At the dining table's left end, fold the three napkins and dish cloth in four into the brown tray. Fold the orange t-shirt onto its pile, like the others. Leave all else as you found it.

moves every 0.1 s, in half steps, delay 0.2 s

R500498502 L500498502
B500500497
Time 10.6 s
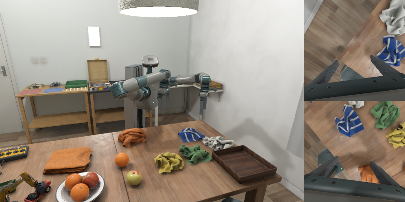C519 R523631575500600500455500410128e448582539 L609651617500600500456500410128e621594701

B500500489
B500500478
B500500467
B500500458
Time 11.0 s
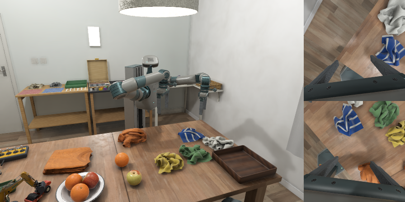C519 R517631573499600500451500413128e443582541 L605651611500600500452500412128e621594696

B500500449
B500500441
B500500434
B500500429
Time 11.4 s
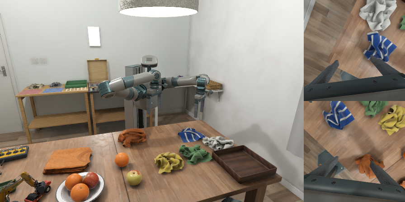C519 R499631570500600500440500420128e419582549 L592651595500600500440500420128e619594675

B500500426
L500498504 B500500423
B500500422
R500498504 B500500423
